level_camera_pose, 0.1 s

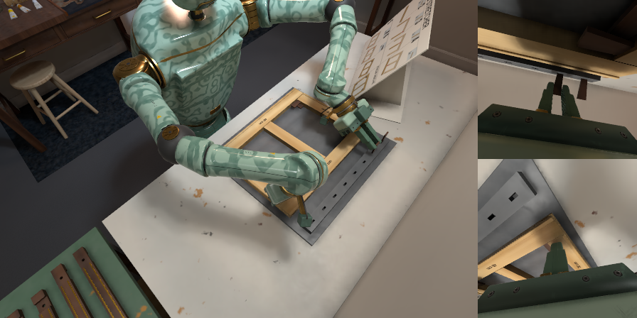R 70 640 317, -11 96 25, -91 1 -42, 0. L 347 628 468, 60 53 -60, 71 0 71, 16. Base. Camera 688, -6 82 57, 100 7 0
R517660329489596525409501458000 L587657367560553440571500571016 B500500500

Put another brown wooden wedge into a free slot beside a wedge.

R517660329490596525409501458000 L587654367560553440570501571000
